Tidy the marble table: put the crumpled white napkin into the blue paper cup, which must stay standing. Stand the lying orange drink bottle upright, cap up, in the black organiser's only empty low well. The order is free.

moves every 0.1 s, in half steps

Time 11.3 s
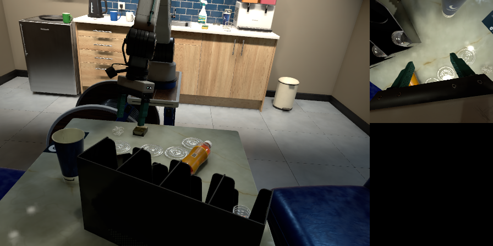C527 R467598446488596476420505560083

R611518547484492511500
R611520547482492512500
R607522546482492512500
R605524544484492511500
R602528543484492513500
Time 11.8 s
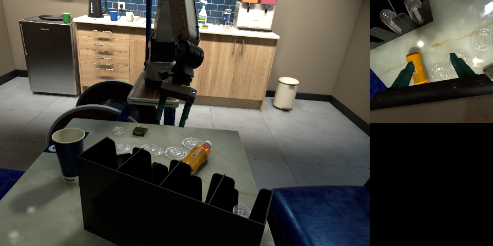C527 R497604459479589459415504553083

R602530541484492513500
R601534537484492513500
R596542532484492513500
R580552521484494511500
R558554507485496509500
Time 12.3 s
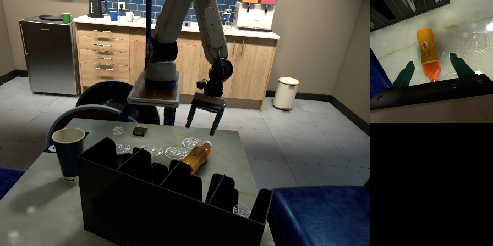C527 R522616468472579445411501546083

R530542498491496506500
R509524494
R499510494
hold
hold
hold
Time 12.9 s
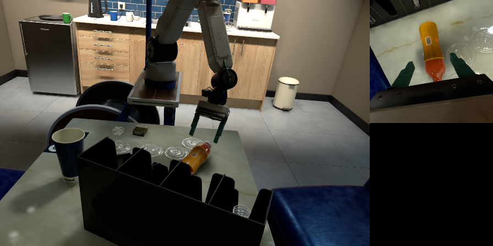C527 R525621467472577442411500545083

hold
R497508495
R491518485
R485534475
R480548463
R480556459
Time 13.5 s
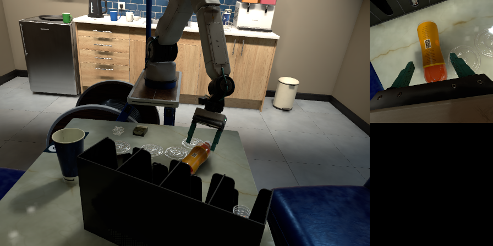C527 R522629461472577443411500545083

R480550461
R484538473
R488526482
R496514489
R499506494
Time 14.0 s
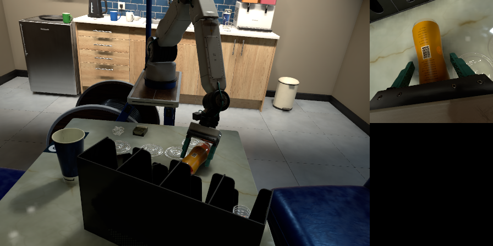C527 R518638454472577443411500545083

hold
hold
hold
R500500500500500502460
R500500500500500502460
R500500500500500500460
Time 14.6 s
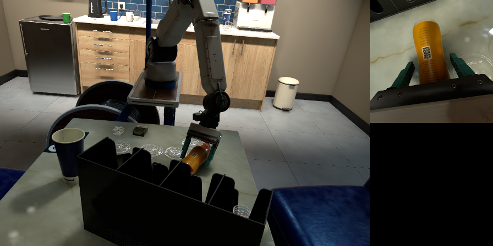C527 R518638454471577443411500545083

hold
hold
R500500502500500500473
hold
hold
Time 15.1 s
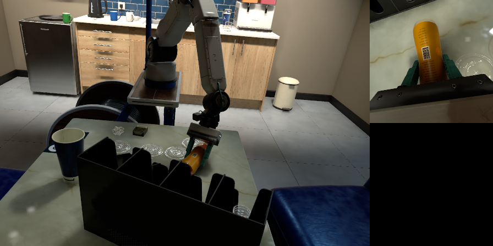C527 R518638454471577443411500545052

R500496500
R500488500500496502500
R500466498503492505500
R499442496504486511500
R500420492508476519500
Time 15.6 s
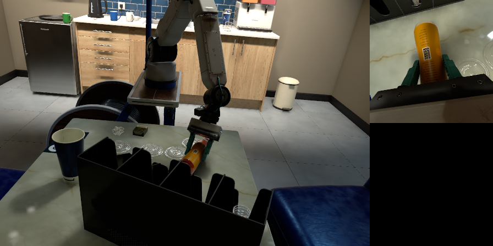C527 R518631453471576442408495539052

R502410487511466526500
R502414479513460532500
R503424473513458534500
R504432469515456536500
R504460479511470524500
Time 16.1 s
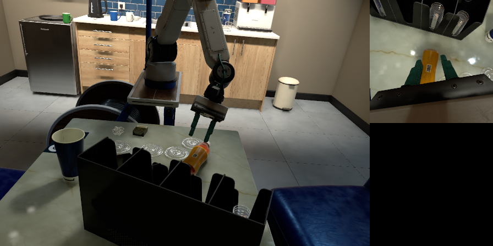C527 R519609447471575440407464501043

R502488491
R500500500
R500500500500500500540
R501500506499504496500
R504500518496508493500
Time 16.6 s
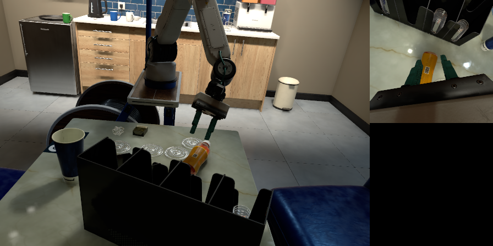C527 R519608447471575441408462497050

R510502539493516485500
R518506560489528476500
R523512575487536468500
R525518583487540464500
R519534564487536468500
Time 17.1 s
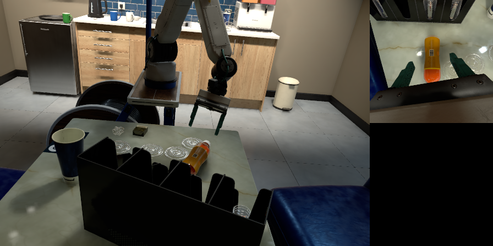C527 R524610464473576441404486526083

R506556529491528475500
R497558505495516485500
R495536495498508492500
R495516495
R497504496500500500500
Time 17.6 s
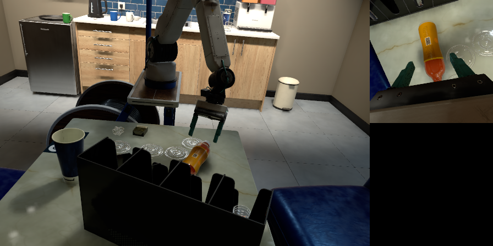C527 R524621467475577441408500540083

R500500500
hold
hold
R497498495
R493494485
R489512474
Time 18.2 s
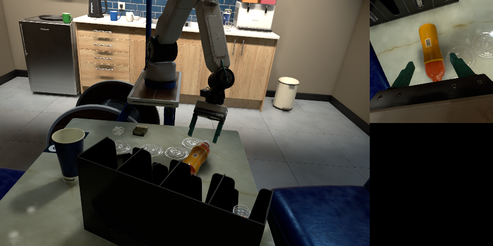C527 R523621465475577441408500540083

R485540464
R482560459
R482564463
R486554470
R490538480
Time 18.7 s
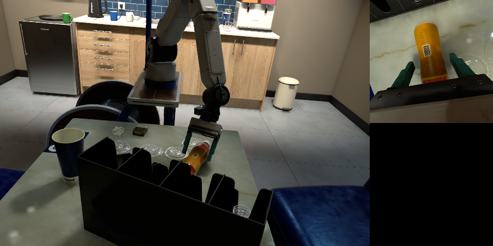C527 R519635455474577441408500540083

R495522487
R497512495
R500504498
hold
hold
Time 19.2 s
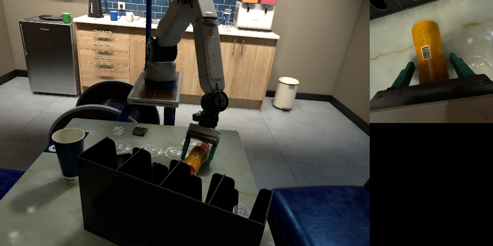C527 R519639453475577441408500539083

R500498500500498500460
R500500500500498500460
R498500500500500500460
hold
R500498500500500500468
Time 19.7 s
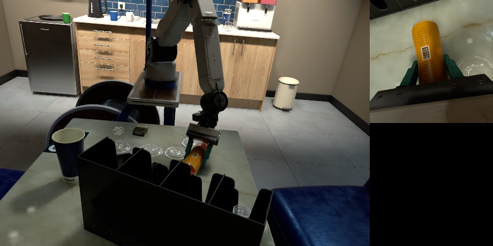C527 R518638453475577441408500539055

hold
hold
R500494500
R500486500500498502500
R500466498502492508500
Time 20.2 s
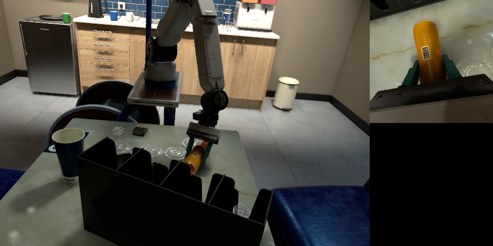C527 R519637453475577441407498537051

R499442496505484513500
R501420494508476519500
R502410487509468525500
R504412479510462531500
R503420473511460535500
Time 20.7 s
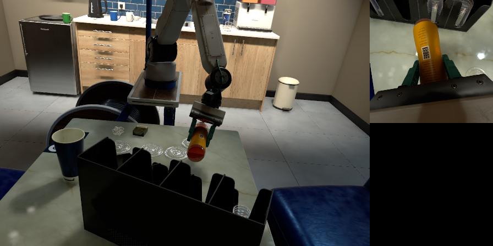C527 R519615449475575439404474509051

R504430471511458536500
R503440467512456538500
R505448464514454540500
R505454462514454540500
R506460460514454540500
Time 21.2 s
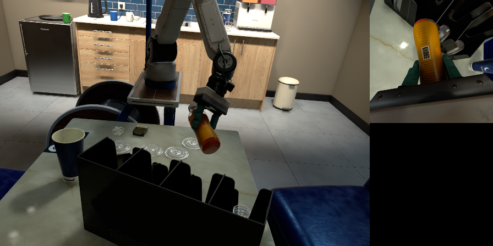C527 R520600440473573438425443465051

R506466460514454540500
R506470458513456542500
R505472456513454542500
R507478456515454542500
R505480454515456542500
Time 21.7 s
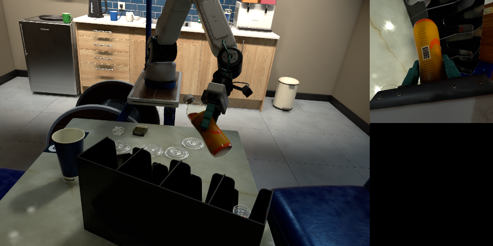C527 R522593428472571436474430433051

R505484454515456542500
R505484452515454542500
R504484450515454542500
R504484450515456544500
R502486449513456544500
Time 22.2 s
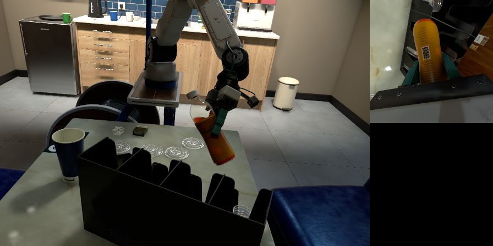C527 R524590414471569434533442425051

R502488447515456544500
R499488445515458542500
R498490441515458542500
R494492438515458544500
R489494433515458544500
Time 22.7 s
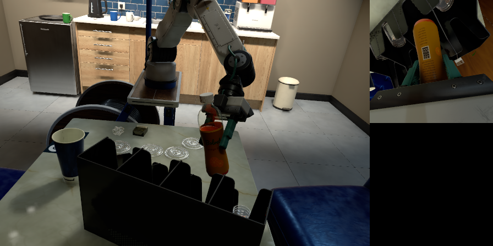C527 R523588397469566432578477442051

R484498432514464538500
R483502436511470533500
R484502452507478523500
R488500472504488511500
R495500487501496506500
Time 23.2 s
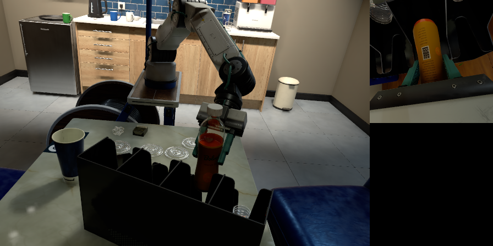C527 R519588384469565431591500459051

hold
hold
hold
hold
R500510500
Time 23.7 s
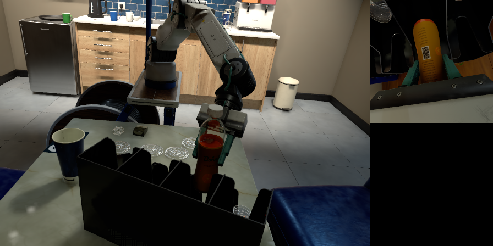C527 R519589384469565430591500459051

R500526500500498500500
R500552502
R500572502
R500590502
R500592500502500500500
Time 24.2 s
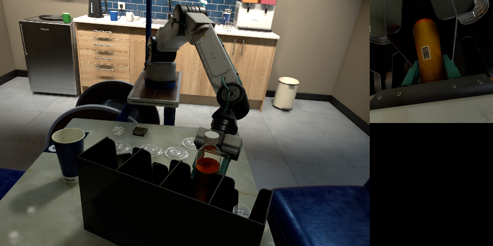C527 R519608384469565430592500460051

R500580500
R498564502
R500542502
R500528500
R500512500
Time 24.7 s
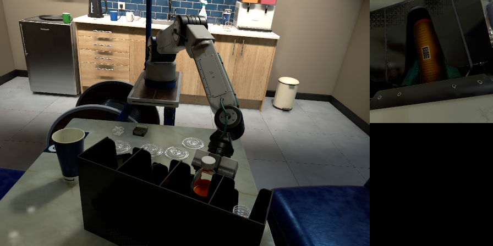C527 R519622384469565431592501460051

R500506502
R500502502
hold
hold
R500498500500500500500
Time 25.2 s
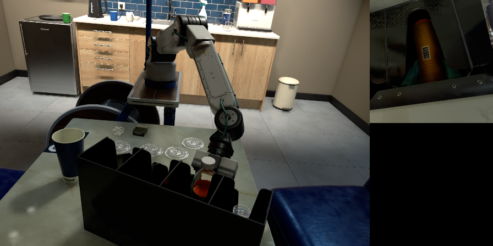C527 R519622384469565431592500460051

hold
hold
hold
R500500500500500500513
hold
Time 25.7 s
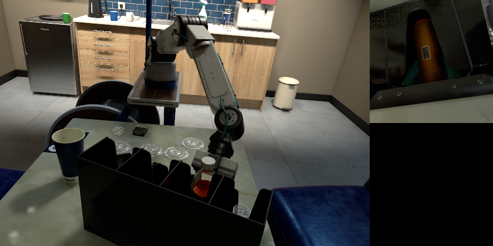C527 R519622384469565431592500460051

hold
hold
hold
hold
R500498502
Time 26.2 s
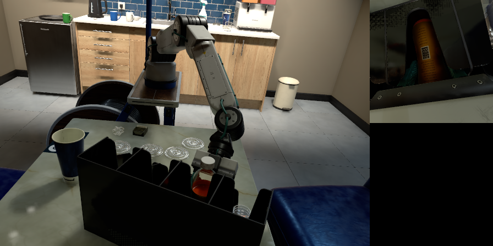C527 R519622384469565431592500460064

R501498506
R504492511
R511478522
R518460537
R526440558
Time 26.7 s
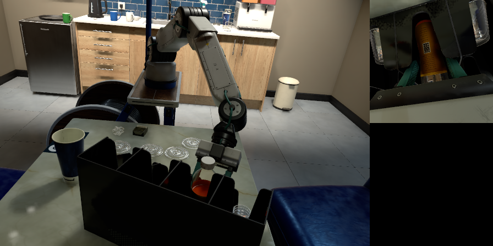C527 R522616390469565431592500460064

R530422567
R527412564
R522422551
R515444532
R509468516
